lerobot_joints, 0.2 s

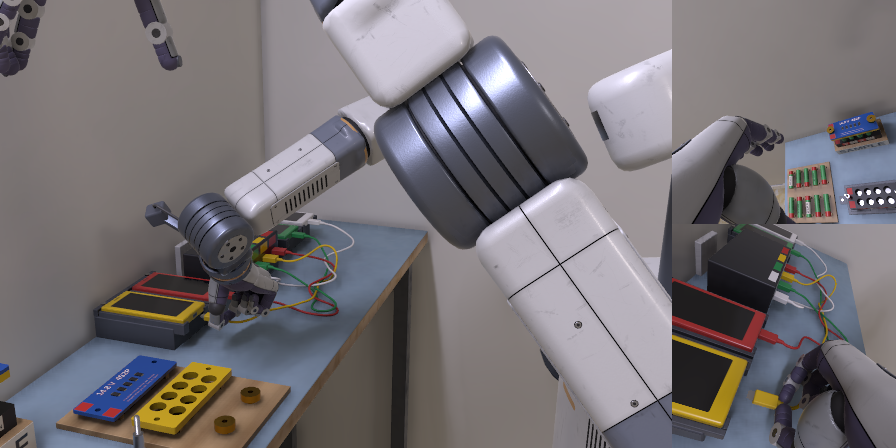R joints -35 129 24 106 88 -94 160, 482 -472 830, 23 -13 -97, -49 -87 0, 0, tips 17 37 106, 20 52 108, 7 44 66, -10 42 58, -22 41 53. L joints 143 -14 -85 20 94 -105 35, 528 -50 1260, 0 0 -100, -100 0 0, 96, tips 15 12 123, 21 -106 124, 4 -106 125, -13 -107 122, -28 -104 102. Torso joints 466. Base. Camera 364 593 1337, -3 -95 -32, -100 4 0
{"right_j1.pos": -35.1, "right_j2.pos": 129.2, "right_j3.pos": 23.6, "right_j4.pos": 106.5, "right_j5.pos": 88.5, "right_j6.pos": -93.6, "right_j7.pos": 160.5, "right_grip.pos": 0, "right_thumb_x.pos": 17.2, "right_thumb_y.pos": 37.2, "right_thumb_z.pos": 106.1, "right_index_x.pos": 19.6, "right_index_y.pos": 52.5, "right_index_z.pos": 107.8, "right_middle_x.pos": 6.5, "right_middle_y.pos": 43.8, "right_middle_z.pos": 65.6, "right_ring_x.pos": -9.9, "right_ring_y.pos": 42.2, "right_ring_z.pos": 58.1, "right_little_x.pos": -21.6, "right_little_y.pos": 41.1, "right_little_z.pos": 52.7, "left_j1.pos": 143.1, "left_j2.pos": -13.6, "left_j3.pos": -85.0, "left_j4.pos": 20.1, "left_j5.pos": 94.4, "left_j6.pos": -105.1, "left_j7.pos": 35.0, "left_grip.pos": 100, "left_thumb_x.pos": 15.1, "left_thumb_y.pos": 12.0, "left_thumb_z.pos": 123.1, "left_index_x.pos": 21.1, "left_index_y.pos": -105.7, "left_index_z.pos": 124.2, "left_middle_x.pos": 4.0, "left_middle_y.pos": -106.2, "left_middle_z.pos": 125.3, "left_ring_x.pos": -12.5, "left_ring_y.pos": -106.9, "left_ring_z.pos": 121.5, "left_little_x.pos": -28.1, "left_little_y.pos": -104.4, "left_little_z.pos": 102.2, "t1.pos": 466.1, "forward.pos": 0.0, "left.pos": 0.0, "turn_left.pos": 0.0}

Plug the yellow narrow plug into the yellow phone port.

{"right_j1.pos": -37.0, "right_j2.pos": 130.7, "right_j3.pos": 24.7, "right_j4.pos": 102.0, "right_j5.pos": 92.2, "right_j6.pos": -95.1, "right_j7.pos": 157.1, "right_grip.pos": 0, "right_thumb_x.pos": 17.6, "right_thumb_y.pos": 41.0, "right_thumb_z.pos": 104.1, "right_index_x.pos": 19.6, "right_index_y.pos": 48.7, "right_index_z.pos": 105.9, "right_middle_x.pos": 6.5, "right_middle_y.pos": 43.8, "right_middle_z.pos": 65.7, "right_ring_x.pos": -10.0, "right_ring_y.pos": 42.3, "right_ring_z.pos": 57.4, "right_little_x.pos": -20.7, "right_little_y.pos": 41.2, "right_little_z.pos": 52.1, "left_j1.pos": 143.2, "left_j2.pos": -13.6, "left_j3.pos": -84.9, "left_j4.pos": 20.2, "left_j5.pos": 94.4, "left_j6.pos": -105.1, "left_j7.pos": 35.2, "left_grip.pos": 100, "left_thumb_x.pos": 15.1, "left_thumb_y.pos": 12.0, "left_thumb_z.pos": 123.1, "left_index_x.pos": 21.1, "left_index_y.pos": -105.7, "left_index_z.pos": 124.2, "left_middle_x.pos": 4.0, "left_middle_y.pos": -106.2, "left_middle_z.pos": 125.3, "left_ring_x.pos": -12.5, "left_ring_y.pos": -106.9, "left_ring_z.pos": 121.5, "left_little_x.pos": -28.1, "left_little_y.pos": -104.4, "left_little_z.pos": 102.2, "t1.pos": 466.1, "forward.pos": 0.1, "left.pos": -0.1, "turn_left.pos": 0.0}
